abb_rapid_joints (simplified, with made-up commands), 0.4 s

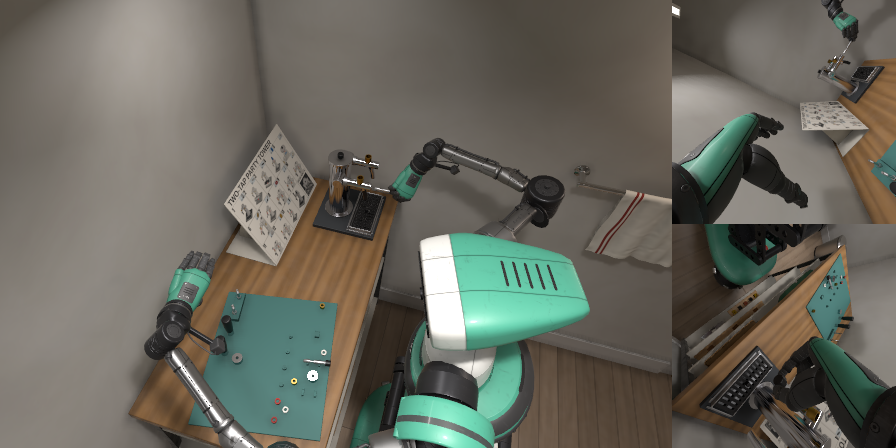R joints 85 129 -80 113 119 -69 -124, 278 -570 999, 49 -39 -78, 5 91 -42, 5, tips 14 31 124, 16 58 125, 7 45 62, -10 43 56, -22 42 51. L joints 88 30 -57 66 122 -60 -76, 643 30 1162, 42 -50 -76, 14 86 -49, 96, tips 15 12 123, 21 -106 124, 4 -106 125, -13 -107 122, -28 -104 102. Torso joints 252. Base. Camera 169 501 2084, 18 -62 -76, -95 -30 2
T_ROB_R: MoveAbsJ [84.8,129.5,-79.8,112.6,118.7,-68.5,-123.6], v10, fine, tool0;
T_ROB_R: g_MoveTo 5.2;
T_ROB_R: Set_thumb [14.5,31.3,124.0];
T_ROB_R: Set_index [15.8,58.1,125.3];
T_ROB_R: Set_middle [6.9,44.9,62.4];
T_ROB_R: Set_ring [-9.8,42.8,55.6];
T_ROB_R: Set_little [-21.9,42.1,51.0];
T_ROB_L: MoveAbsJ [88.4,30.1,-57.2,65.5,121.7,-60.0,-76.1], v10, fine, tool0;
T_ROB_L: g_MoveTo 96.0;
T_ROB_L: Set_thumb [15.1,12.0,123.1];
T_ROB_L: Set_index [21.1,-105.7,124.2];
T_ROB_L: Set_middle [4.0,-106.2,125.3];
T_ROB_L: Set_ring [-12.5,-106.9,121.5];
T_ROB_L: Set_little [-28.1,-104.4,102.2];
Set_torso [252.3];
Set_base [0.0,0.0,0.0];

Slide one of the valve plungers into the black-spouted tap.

T_ROB_R: MoveAbsJ [84.8,130.2,-80.0,113.5,118.5,-67.3,-122.3], v10, fine, tool0;
T_ROB_R: g_MoveTo 0.0;
T_ROB_R: Set_thumb [15.8,46.5,119.1];
T_ROB_R: Set_index [18.3,43.4,119.6];
T_ROB_R: Set_middle [6.8,44.9,62.2];
T_ROB_R: Set_ring [-9.9,42.2,55.9];
T_ROB_R: Set_little [-21.5,42.1,51.2];
